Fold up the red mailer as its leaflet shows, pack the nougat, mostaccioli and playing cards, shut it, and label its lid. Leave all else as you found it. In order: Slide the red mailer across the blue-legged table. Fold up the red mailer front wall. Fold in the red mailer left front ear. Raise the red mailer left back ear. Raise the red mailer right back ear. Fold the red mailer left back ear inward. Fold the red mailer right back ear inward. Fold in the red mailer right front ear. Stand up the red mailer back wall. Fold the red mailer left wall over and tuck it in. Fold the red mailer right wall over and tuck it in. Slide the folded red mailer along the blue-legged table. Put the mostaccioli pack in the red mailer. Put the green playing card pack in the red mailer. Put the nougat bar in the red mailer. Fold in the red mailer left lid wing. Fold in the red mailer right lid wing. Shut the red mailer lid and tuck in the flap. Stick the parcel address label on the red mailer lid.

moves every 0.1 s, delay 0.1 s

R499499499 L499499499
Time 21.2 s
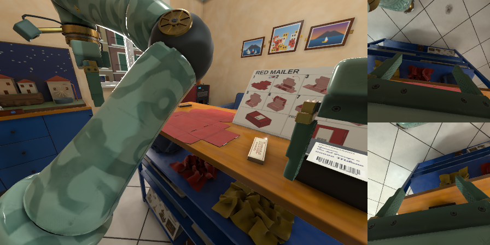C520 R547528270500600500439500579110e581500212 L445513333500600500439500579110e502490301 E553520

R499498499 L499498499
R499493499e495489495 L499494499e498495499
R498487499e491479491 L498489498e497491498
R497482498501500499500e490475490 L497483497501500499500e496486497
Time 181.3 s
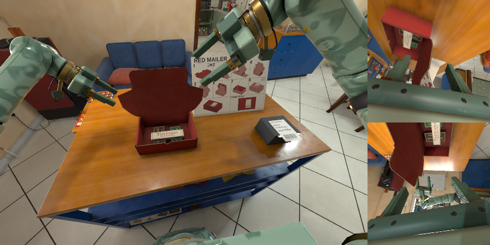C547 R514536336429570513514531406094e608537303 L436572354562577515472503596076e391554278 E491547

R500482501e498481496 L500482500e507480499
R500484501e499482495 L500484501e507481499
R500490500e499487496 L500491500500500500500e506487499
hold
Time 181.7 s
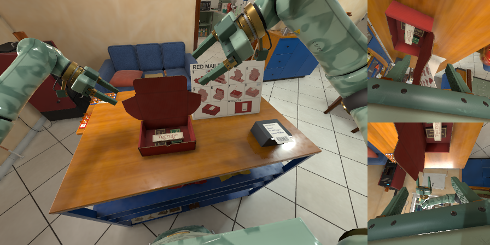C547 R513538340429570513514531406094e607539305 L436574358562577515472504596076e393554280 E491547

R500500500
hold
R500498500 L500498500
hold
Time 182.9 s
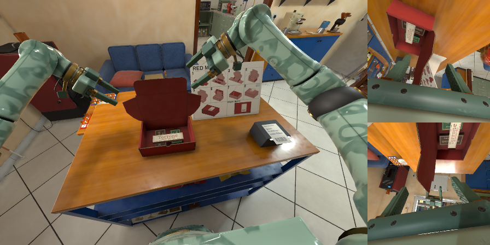C547 R510555362429570512514531406094e596547310 L436575358562577515472504596076e393554280 E491547

R500501503
hold
hold
R476510499502506484500
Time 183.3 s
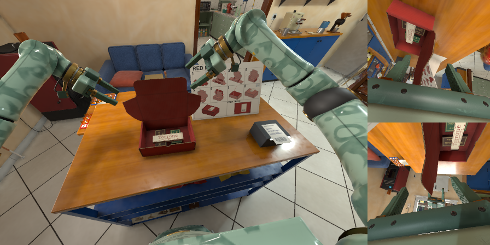C547 R509556364429570513514531406094e594548311 L436575358562577515472504596076e393554280 E491547

R455520499504510470484 L502502500
R460524502506507479500 L507512502
R476526504506503492478 L517522504501500500484
R492521504505501499500 L523523505
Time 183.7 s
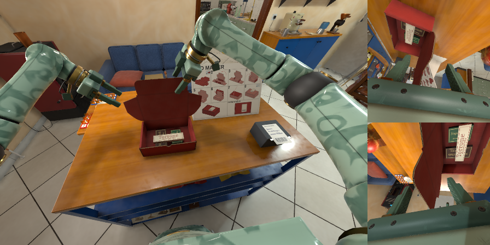C547 R496565365453586523514533407063e581541316 L439579358563577515472504596076e396555281 E491547

R497511502505501501460 L521520504500500500460
R497504500503500501460 L510512502500500500460
R498501499501500500475 L501503500500500500464
R499500499
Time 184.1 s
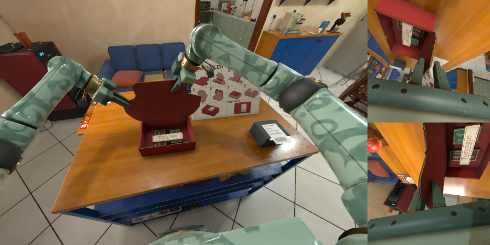C547 R493570366453584527514537408016e578545316 L445586360562577515472503596007e398560282 E491547

hold
hold
hold
hold
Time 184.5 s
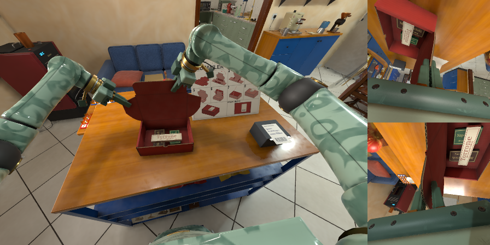C547 R493570366453584527513537408003e578544316 L445586360562577516472503596002e398560282 E491547

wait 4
R501498500
hold
hold
R501500499507500501500 L500500499
R501502498514500502500
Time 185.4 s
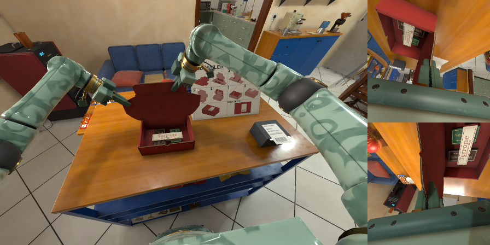C547 R493570366453584527513537408003e578544316 L445586360562577516472503596002e398560282 E491547

R502505497522500503500
R502507496528501504500
R502509496532501505500
R502511497534500505500
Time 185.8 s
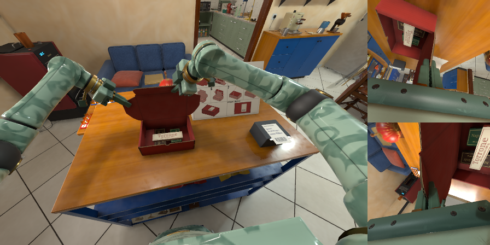C547 R493571365449569552511565425003e586553313 L445586360562577516472502596002e398561282 E491547

R502511498534500504500 L500500499
R502511498533501504500 L500501499
R502511499531501504500
R502510500529502504500
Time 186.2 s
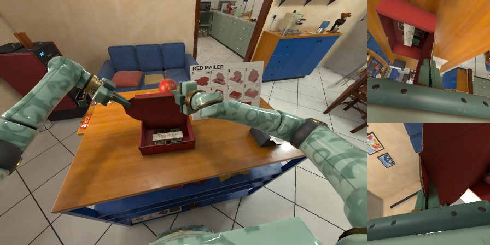C547 R493574363445526579504596471003e593572304 L445586360562576516472503596002e398561282 E491547

R502509501528502504500e496535477
R502509501527503504500e493529481
R502508501524503503500e490522486
R502508502521503503500e488516490
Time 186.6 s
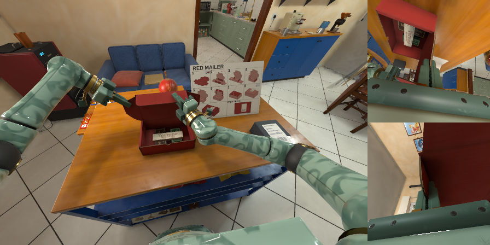C547 R493576363444482581496598519003e592587294 L445585360562576516472503596002e398561282 E491547

R502507502517503502500e488511494
R502506501511502501500
R502505501505502501500
hold
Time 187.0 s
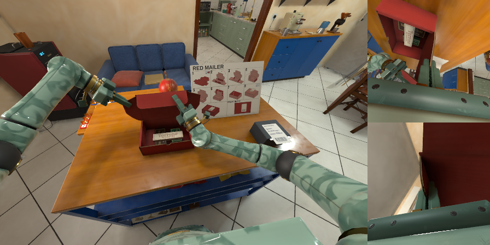C547 R493578363445459573493589545003e587591292 L445586360562576516472503596002e398561282 E491547

R502502500495502500500
R502499500487502499514
R503495500481502498500
R502493500479502498520
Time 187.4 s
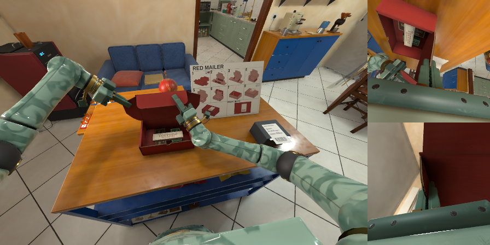C547 R493577363445465576494592538003e588591291 L445586360562576516472503596002e398561282 E491547

R501492496478500498500e510483511
R503493492475500497507
R509492487472500496500
R514487480470499495500
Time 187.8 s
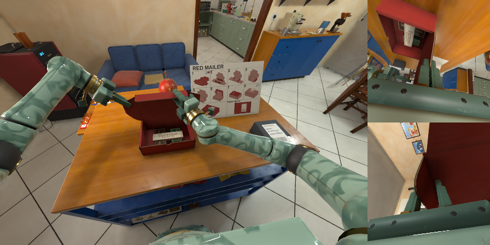C547 R494574362446495584498600505030e593585295 L445586360562576516472503596002e398561281 E491547

R516483476471499495505
R517479479473499496500e513461516
R519478488473499498508
R520479503472500501500
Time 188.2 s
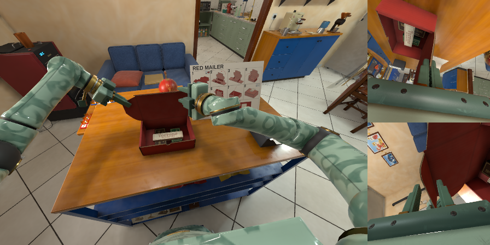C547 R502567353446533577505593463035e600570301 L445586360562576516472503596002e398561282 E491547

R521484515470500502509
R523491520468499503500
R523499520467499505510
R524505519466500505500
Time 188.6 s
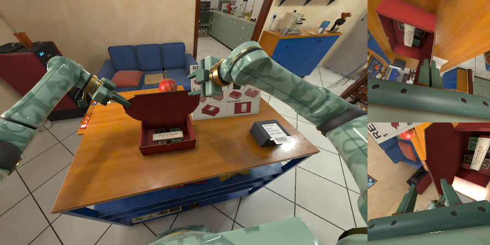C547 R511561357444562555504568427052e604554304 L445585360563576516472503596002e398561281 E491547

R524512519466500504510
R523520519467499504500
R520525517470499504505
R516526513475500503500
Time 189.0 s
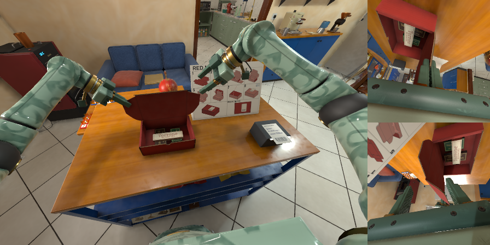C547 R522566366439577518501523403072e602549307 L445585360562576516472503596002e398561281 E491547

R511521508483500502500
R506510504
hold
hold
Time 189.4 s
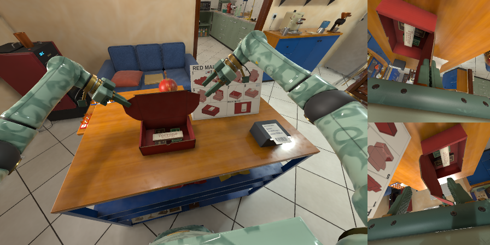C547 R527575370436576497501497400077e595549310 L445585360562576516472503596002e398560281 E491547

hold
hold
R499500500
R499501500
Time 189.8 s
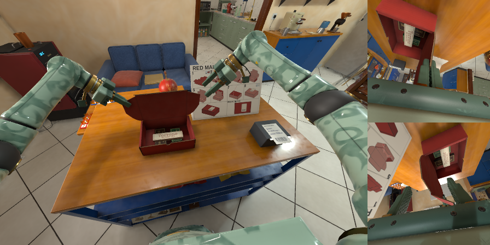C547 R527575370436577497501497400077e596549310 L445585360562576516472503596002e398561281 E491547

hold
hold
hold
R489512501502499500500
R478524501503500501484
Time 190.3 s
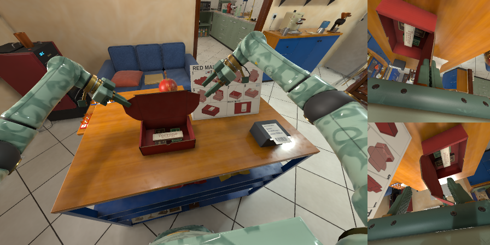C547 R527575371436577497501497400077e595550310 L445585360562576516472503596002e398561281 E491547

R477526499503504501500
R481521497502509500460 L500501499500499500500
R490511496500511500460 L501501497501493501500
R497503496500511500465 L501500496501489501500
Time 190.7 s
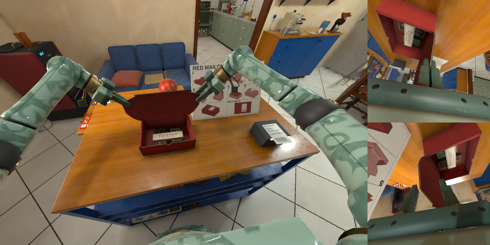C547 R518585370436577504495501400035e593556309 L445585360562576516472503596002e397561281 E491547

L500500497501492500500
R500499499500502500500
hold
L500500500
